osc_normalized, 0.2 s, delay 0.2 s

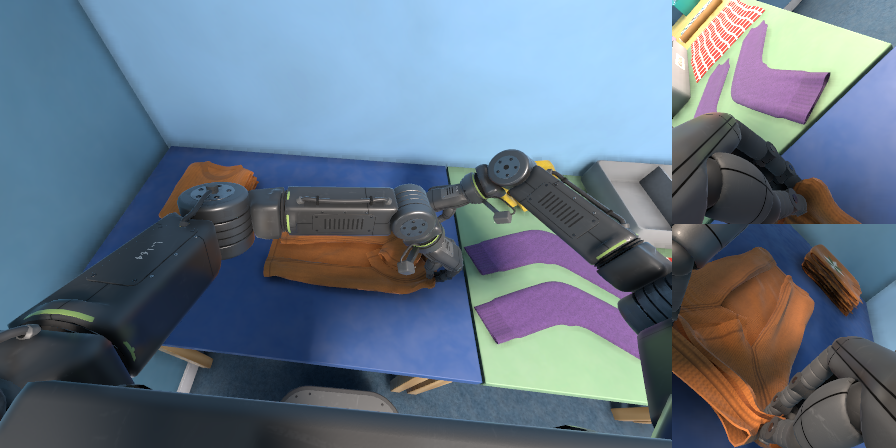R 525 -185 849, 0 5 -100, 8 100 5, 0, tips 13 31 105, 17 43 106, 3 42 105, -11 39 103, -23 39 92. L 389 -177 849, 1 5 -100, 8 100 5, 0, tips 13 -34 105, 18 -47 106, 6 -47 107, -10 -39 102, -23 -41 92. Base. Head 5 54. Camera 127 4 1380, 58 5 -81, 8 -100 0

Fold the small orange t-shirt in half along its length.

[0.001, 0.043, 0.078, 0.000, 0.000, 0.000, 1.00, 0.000, 0.000, 0.000, 0.000, 0.000, 0.000, 0.000, 0.000, 0.000, 0.000, 0.000, 0.000, 0.000, 0.000, 0.000, 0.002, 0.045, 0.072, 0.000, 0.000, 0.000, 1.00, 0.000, 0.000, 0.000, 0.000, 0.000, 0.000, 0.000, 0.000, 0.000, 0.000, 0.000, 0.000, 0.000, 0.000, 0.000, 0.000, 0.000, 0.000, 0.000, 0.000]
